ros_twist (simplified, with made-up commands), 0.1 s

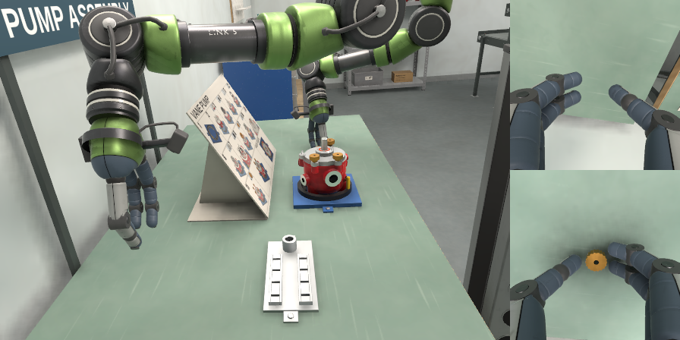R 397 -180 868, 1 0 -100, 40 -92 0, 29, tips 0 -24 145, 12 23 146, -12 23 146. L 560 586 1053, 0 0 -100, -27 96 0, 30, tips 0 24 145, 12 -23 147, -12 -23 146. Base. Camera 280 959 1319, 26 -87 -41, -97 -24 -9

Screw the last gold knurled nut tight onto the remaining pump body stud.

right_twist: {linear: {x: 0.000, y: 0.000, z: 0.000}, angular: {x: 0.00, y: 0.00, z: 0.00}}
right_gripper: {position: 0.023}
right_thumb: {thumb_x: 0.000, thumb_y: 0.020, thumb_z: 0.000}
right_index: {index_x: 0.000, index_y: -0.020, index_z: 0.000}
right_middle: {middle_x: 0.000, middle_y: -0.021, middle_z: 0.000}
left_twist: {linear: {x: 0.000, y: 0.000, z: 0.000}, angular: {x: 0.00, y: 0.00, z: 0.00}}
left_gripper: {position: 0.030}
left_thumb: {thumb_x: 0.000, thumb_y: 0.000, thumb_z: 0.000}
left_index: {index_x: 0.000, index_y: 0.000, index_z: 0.000}
left_middle: {middle_x: 0.000, middle_y: 0.000, middle_z: 0.000}
cmd_vel: {linear: {x: 0.000, y: 0.000}, angular: {z: 0.00}}
